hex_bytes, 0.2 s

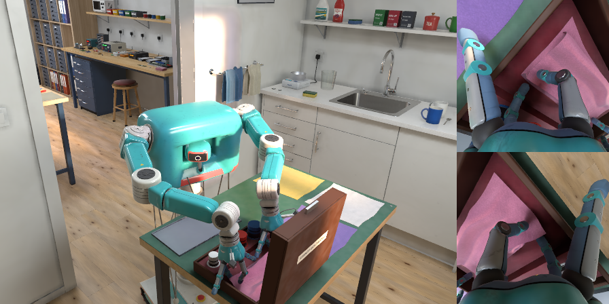R 41 822 884, 16 98 -14, -74 21 64, 23, tips 0 -18 124, 94 0 111, 0 18 123, -97 0 108. L 179 818 1041, 15 98 -14, 73 -21 -65, 22, tips 0 18 123, 93 0 112, 0 -18 123, -97 0 108. Base. Camera 847, 1 41 91, 100 -2 0

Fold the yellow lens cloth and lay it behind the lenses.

8007F17D7800800800D228008008008008008008008008008008008007FC80E7D67EE804801D308008008007F180080E800800800800800800800800800
